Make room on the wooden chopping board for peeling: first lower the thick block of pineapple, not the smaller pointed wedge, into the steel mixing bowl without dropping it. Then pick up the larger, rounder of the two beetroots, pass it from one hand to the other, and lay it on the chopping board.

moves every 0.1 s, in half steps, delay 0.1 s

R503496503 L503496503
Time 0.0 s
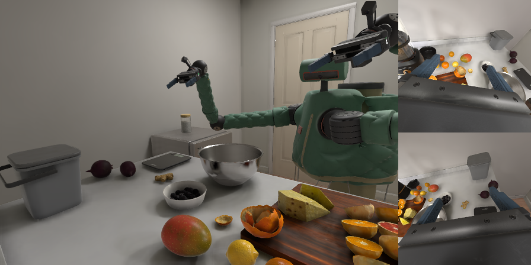C511 R474496522448541425418502558110e532563646 L581490389415539465464504593110e734526373

R504498502 L503498503
Re500502496 Le497494497
Re501500498 Le498488499
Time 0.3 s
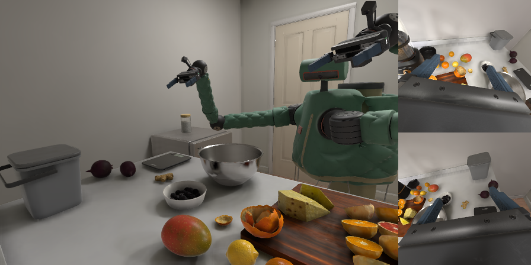C511 R474496522448541425418502558110e532563646 L581490389415539465464504593110e734526373

Re502496501 Le502482501
Re504496502 Le504480502
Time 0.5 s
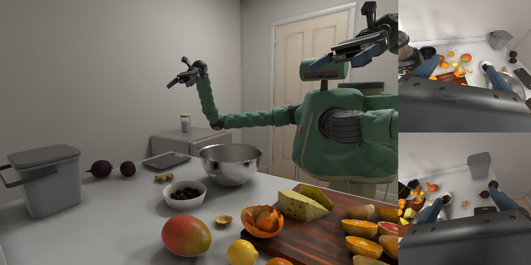C511 R474496522448542425418502558110e532562646 L581490389415539465464504593110e735525373

R503498503e506494502 Le507476503
Re507494505 Le509472504
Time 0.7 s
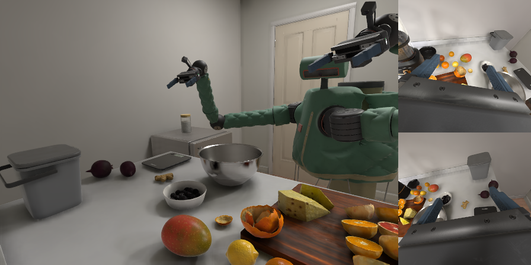C511 R474496522448541425418502558110e533562647 L581490389415539465464505593110e736523374

Re507494505 Le509470504
Re507492503 Le507470503
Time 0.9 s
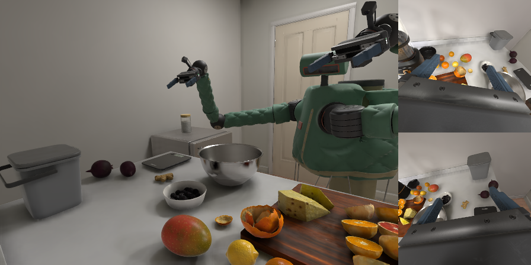C511 R474497522448541425418502558110e533561648 L581490389415539465464504593110e737521375

Re507490503 Le507468503
R501498503e508488506 Le509466504
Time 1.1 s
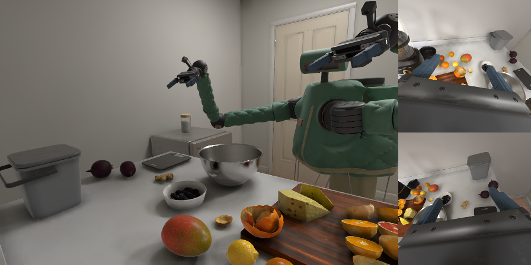C511 R474496522448541425418502558110e534560649 L581490389415539465464504593110e739518376

Re508488506 Le508464506
R503496503e507490503 Le506466502
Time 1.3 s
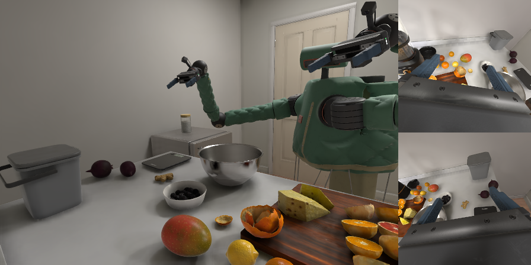C511 R474497522448542425418502558110e535558650 L581490389415539465464504593110e741515377

Re506492500 Le502472501
Re504492500 Le500474500
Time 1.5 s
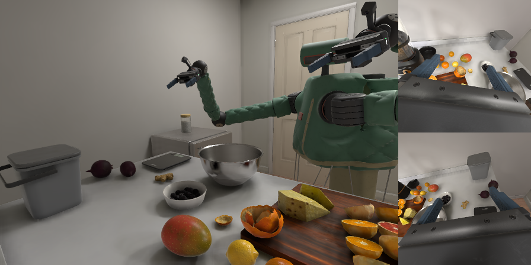C511 R474497522448541425418502558110e536557651 L581490389415539465464504593110e742512378

Re503494499 Le498480499
Re502496496 L504494502e495484496
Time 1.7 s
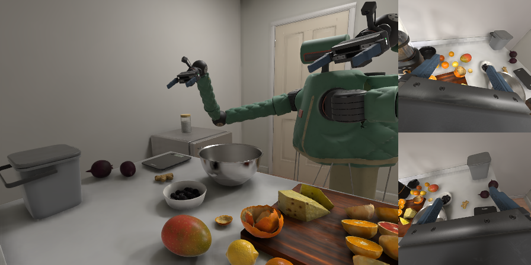C511 R474497522448542425418502558110e537556651 L581490389415539465464504593110e743510378

hold
hold
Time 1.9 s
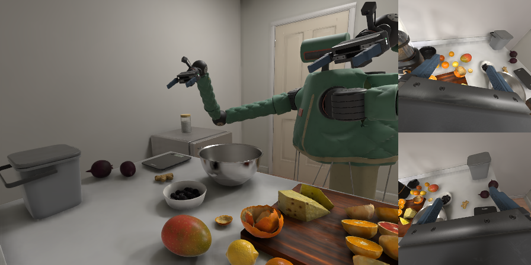C511 R474497522448542425418502558110e537556652 L581490389415539465464505593110e744508379

hold
hold
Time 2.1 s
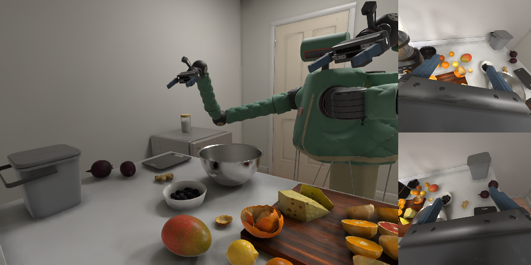C511 R474497522448542425418502558110e537556652 L581490389415539465464505593110e744508379

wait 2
L501498503
L500502500504498500500
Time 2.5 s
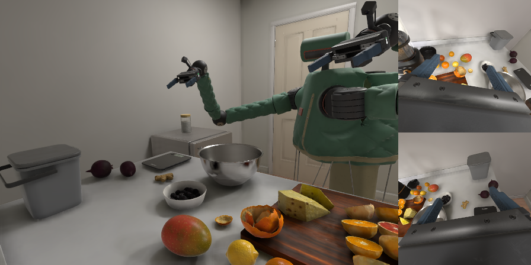C511 R474497522448542425418502558110e537556651 L581490389415539465464505593110e744508379

L497510497513494501500e482502486
L494518493520492500500e475506481
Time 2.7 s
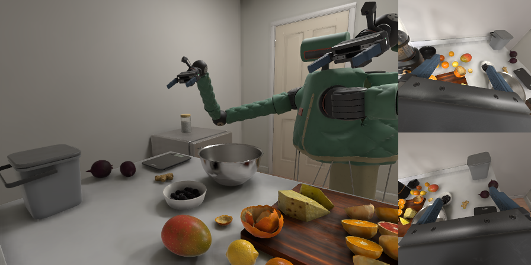C511 R474496522448542425418502558110e537556651 L581490389415540465463504593110e744508379

L491528490527490498500e469512476
L488538486534486497500e464514472
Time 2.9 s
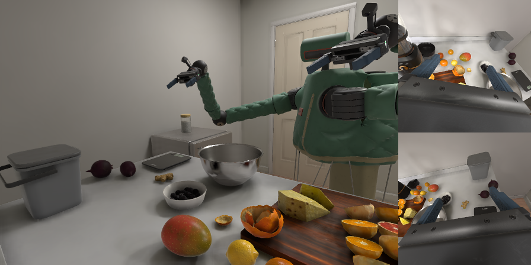C511 R474497522448542425418502558110e537556651 L580492388416542465461497592110e742509377

L486546488540480497500e455516468
L482554486545476495500e452516465
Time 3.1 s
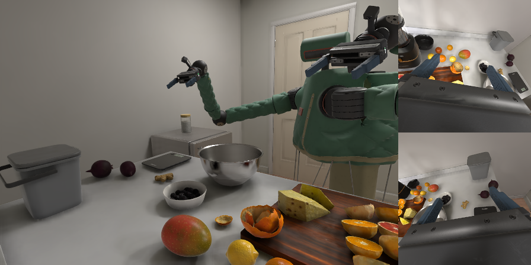C511 R474496522448542425418502558110e537555651 L579495387417545467458490590110e740511375

L479562487551474493500e444518464
L480566490553472492500e446522464
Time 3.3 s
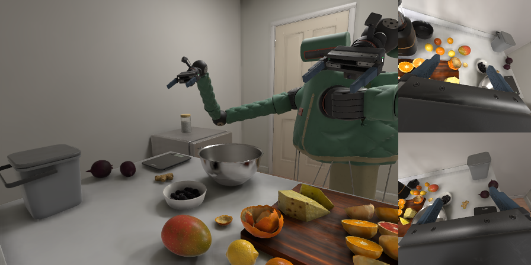C511 R474497522448542425418502558110e537556651 L577501385420551468451477584110e736513372

L479572493554466490500e438524461
R504494502 L477576497554462486500e433520459
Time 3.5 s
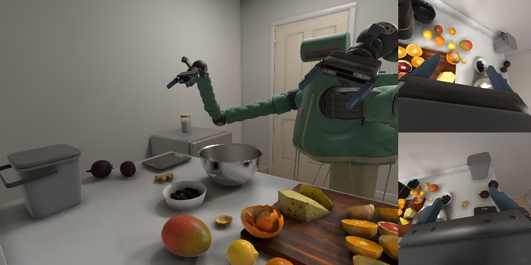C511 R474497522448542425418502558110e537556652 L574510383426561472441461570110e731515369

L478582502554460484500e425516462
L478582506553456481500e423520461
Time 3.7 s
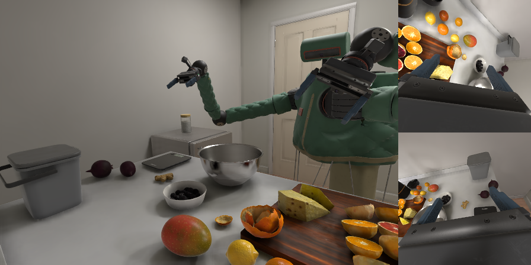C511 R474496522448542425418502558110e537556651 L572515383430567474434453558110e725518366

L481582509552454478500e420518464
L483578515547452476500e420520464
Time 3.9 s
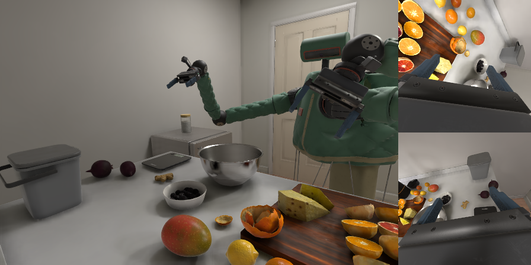C511 R474496522448542425418502558110e537555651 L569527383440578480421448532110e718520362

L484574517543450475500e416514467
L487574521538450472500e418512468
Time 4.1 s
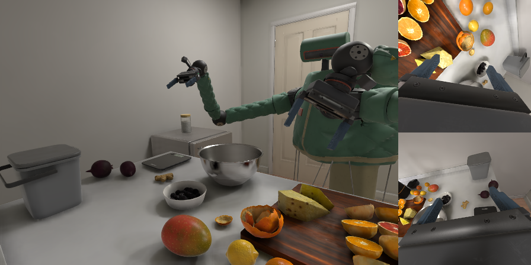C511 R474496522448542425418502558110e537555651 L567535384450585485413451510110e711522359

L492568520532450470500e418508472
Re498504490 L493560521528452470500e420510478
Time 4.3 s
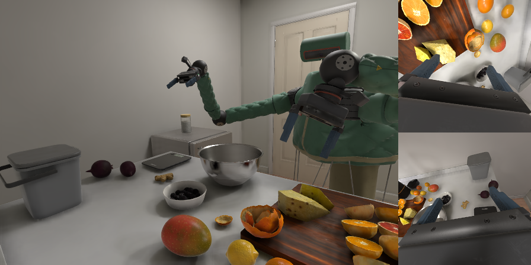C511 R474496522448542425418502558110e537555652 L565543385461591489409460487110e704523357

L495554522521454470500e424510479
L496546520516456472500e424506484
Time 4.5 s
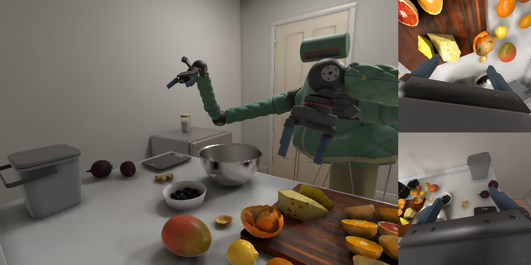C511 R474496522448542425418502558110e537556651 L564549387470595492409469472110e697525354

L500544520512458472500e430504486
L501534518508462475500e433502489
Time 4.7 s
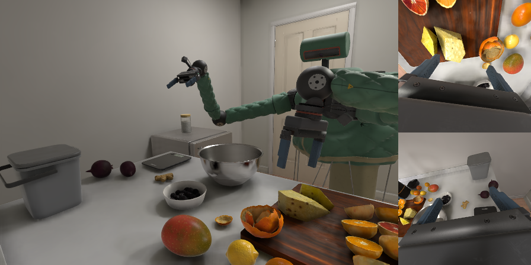C511 R474496522448542425418502558110e537556651 L563556389484599496414484452110e690525353

L502530516506466476500e437500491
L500524515502470479500e445502492
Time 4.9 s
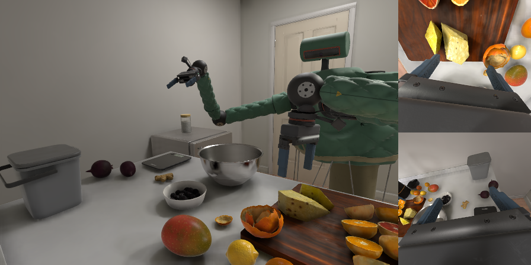C511 R474496522448542425418502558110e537556651 L563560391493600497420493440110e685526352

L502518512501476483500
L502512510499482487500
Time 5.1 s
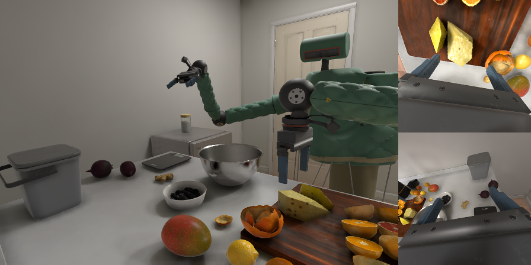C511 R474496522448542425418502558110e537556651 L563562392500600498425499434110e680526351

L505508509498486488500
L502502505499490493500
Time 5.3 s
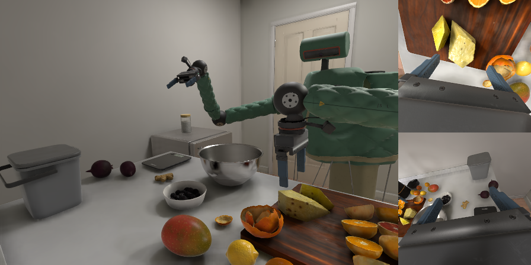C511 R474496522448542425418502558110e537556651 L563564393505600499431503428110e677526351

L503500503
hold
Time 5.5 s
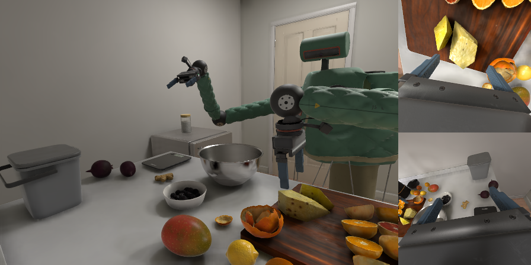C511 R474496522448542425418502558110e537556651 L563565394510600498435505424110e675525350

L503496503500500500500
hold
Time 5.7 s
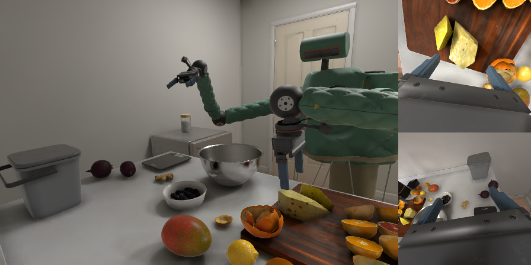C511 R474496522448542425418502558110e537556651 L563566394510599498435505424110e676525350

hold
L502496501
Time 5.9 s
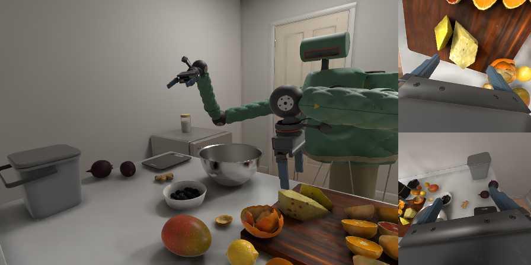C511 R474496522448542425418502558110e537556651 L563565394510599498435505424110e675525350

hold
L504494502
hold
L503494503
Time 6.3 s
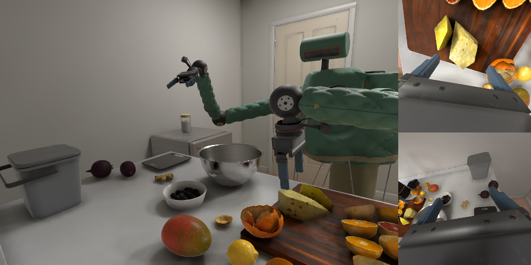C511 R474496522448542425418502558110e537556651 L563565394510599498435505424110e675525350

hold
hold
L502496501500500500478
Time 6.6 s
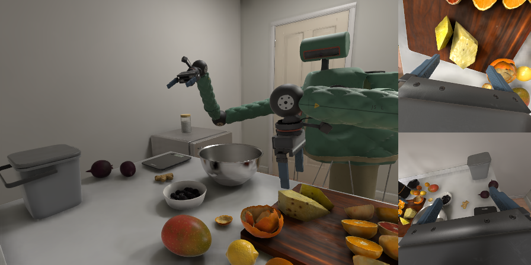C511 R474496522448542425418502558110e537556651 L563565394510599498435505424110e675525350

hold
hold
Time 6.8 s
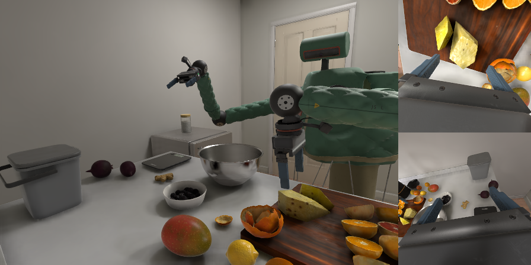C511 R474496522448542425418502558110e537556651 L563565394510599498435505424110e675525350

L503496503
hold
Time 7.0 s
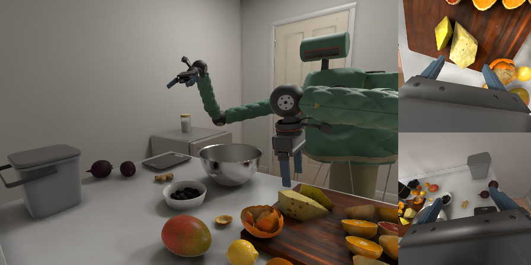C511 R474496522448542425418502558110e537556651 L563565394510599499435505424088e675525350

L505504504497500501500
L507514505497498503500
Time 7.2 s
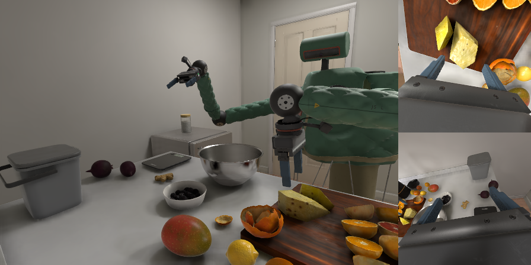C511 R474496522448542425418502558110e537556651 L563565394510599498435505424088e675525350

L508522508496498505500
L508522508496498505500
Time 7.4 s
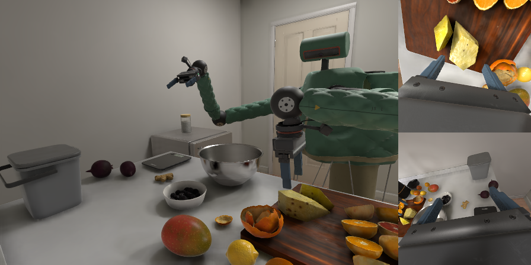C511 R474496522448542425418502558110e537556651 L564567394509600497436504423088e676525350

L508526508e496504500
L507532505497500503500e496504500
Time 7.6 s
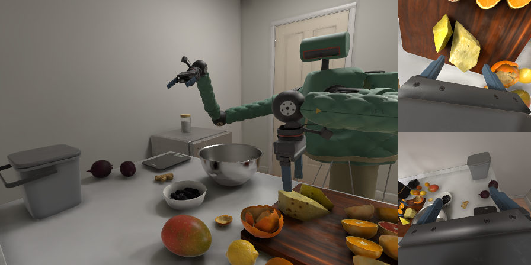C511 R474496522448542425418502558110e537556651 L564570395507600496436501423088e677525351

L506540502e496504500
L506544500e496500500
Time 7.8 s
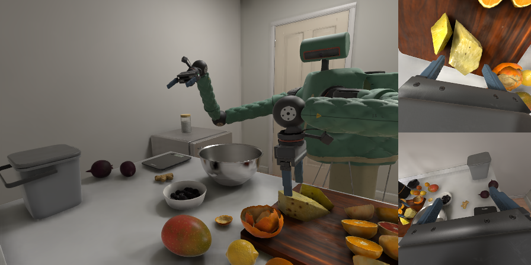C511 R474496522448542425418502558110e537556651 L565574395507600495436500423088e678526351

L507544499
L505540498
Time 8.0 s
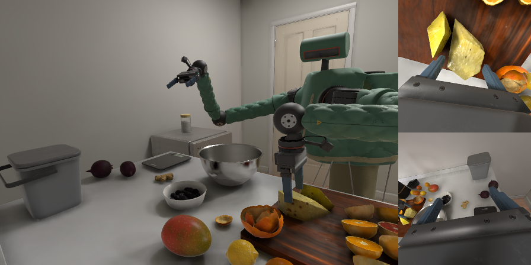C511 R474496522448542425418502558110e537556651 L565579395507600494436500423088e679526351

L504536500
L504534500
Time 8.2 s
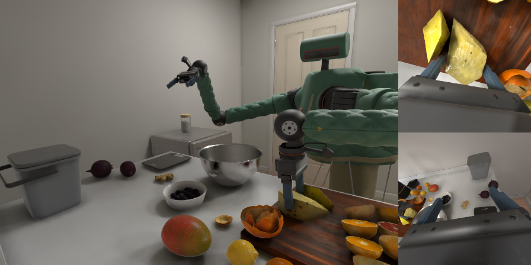C511 R474496522448542425418502558110e537556651 L565583394507600495436500423088e680526351

L504520502
L504506502
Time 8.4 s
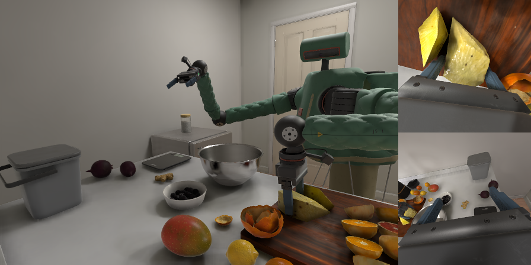C511 R474496522448542425418502558110e537556651 L566587394507600495436500423088e680526351

hold
hold
L502496501500500500497
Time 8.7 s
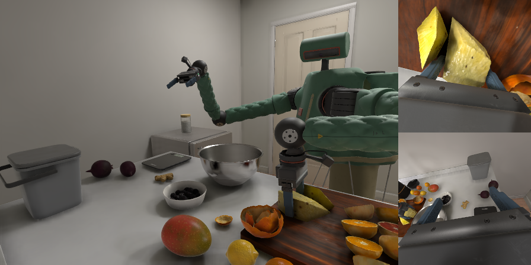C511 R474496522448542425418502558110e537556651 L566588394507600495436500423088e680526351

L502496501500500500496
hold
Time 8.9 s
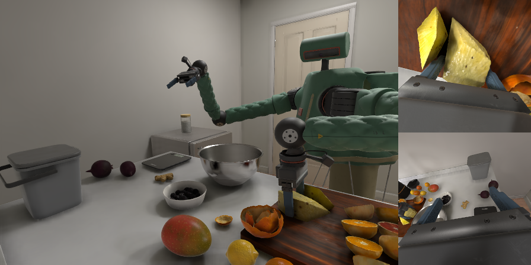C511 R474496522448542425418502558110e537556651 L566588394507600495436500423086e680526351

L501496503500500500497
hold
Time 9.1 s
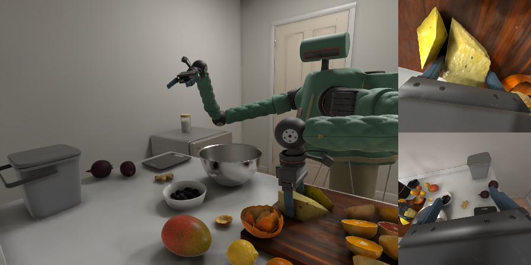C511 R474496522448542425418502558110e537556651 L566588394507600495436500423081e680526351

L501496503500500500497
hold
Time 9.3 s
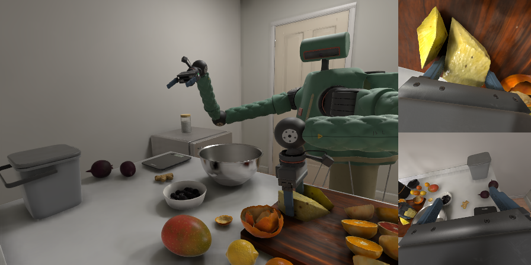C511 R474496522448542425418502558110e537556651 L566587394507600495436500423078e680526351

L504496502500500500497
hold
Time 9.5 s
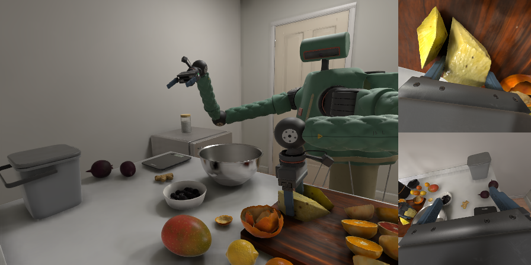C511 R474496522448542425418502558110e537556651 L566587394507600495436500423077e680526351

hold
L501496503500500500497
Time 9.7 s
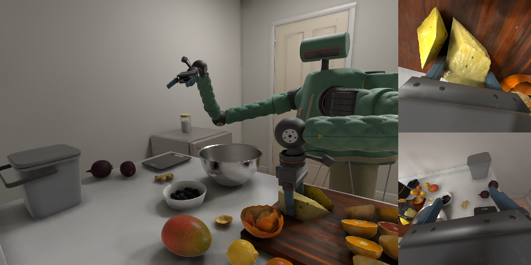C511 R474496522448542425418502558110e537556651 L566587394507600495436500423076e680526351

hold
L501488503
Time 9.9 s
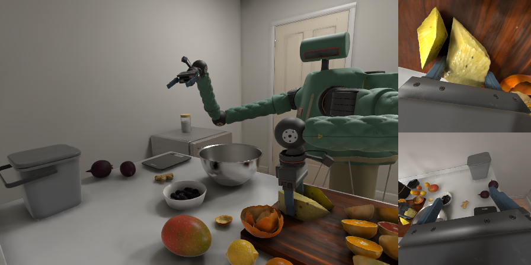C511 R474496522448542425418502558110e537556651 L566587394507600495436500423075e680526351

L502468501
L500440500
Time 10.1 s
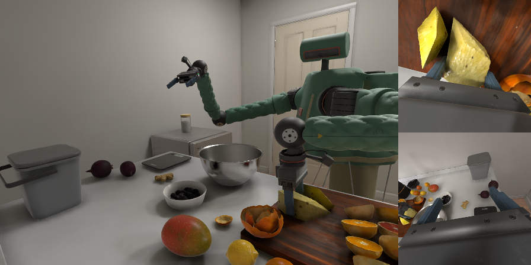C511 R474496522448542425418502558110e537556651 L566587394507600495436500423075e680526351

L498406499e486506498
L494392510498504499500
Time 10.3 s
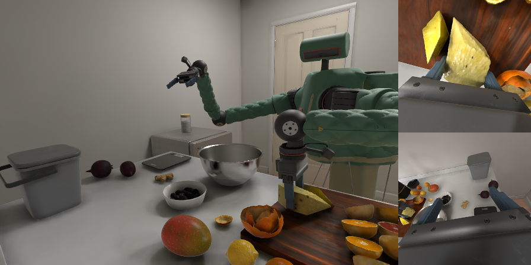C511 R474496522448542425418502558110e537556651 L566580394507600495436500423075e680526351

L483392530498512499500
L472406556500522500500
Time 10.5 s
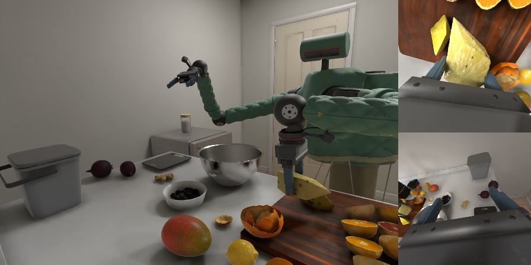C511 R474496522448541425418502558110e537556652 L565569395507600494435500424075e679526351

L462420575500532500500
R501498503 L457436588500536500500
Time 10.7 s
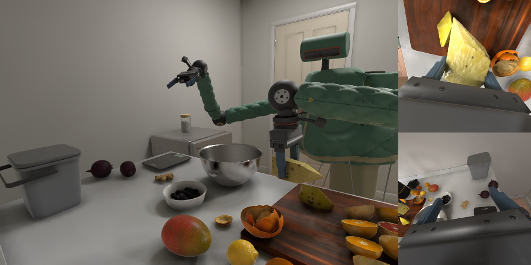C511 R474496522448542425418502558110e538556652 L561561401506600494428500430075e672525350

R503496503 L451450597500538500500
L449464600500536500500
